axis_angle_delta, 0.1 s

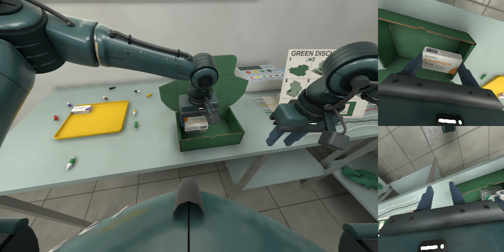R 333 -253 147, 10 0 -100, 1 100 0, 40. L 453 -25 107, 22 4 -98, -16 99 0, 84. Base. Head 0 46. Camera 110 0 439, 70 0 -72, 0 -100 0

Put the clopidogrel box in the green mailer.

right position: 0.0 0.0 0.0
left position: 0.0 -1.1 -4.5; rotation: -0.46 -0.24 -0.86 0.5; gripper: 8.2
base: 0.0 0.0 0.0
